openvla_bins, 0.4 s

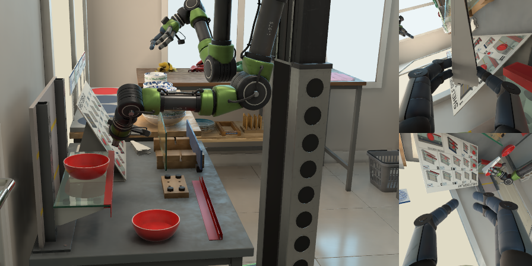R -170 -344 2009, -45 70 -55, 70 -10 -71, 25, tips 0 -22 145, 12 21 146, -12 20 146. L -248 -16 1629, -15 2 99, -34 94 -7, 36, tips 0 25 144, 12 -28 146, -12 -29 146. Base. Camera 591, 2 -96 -28

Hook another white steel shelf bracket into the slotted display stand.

128 128 128 128 128 128 51 128 128 128 128 128 128 128 128 128 107 119 101 170 109 91 43 128 128 128 128 128 128 128 128 128 128 128 128
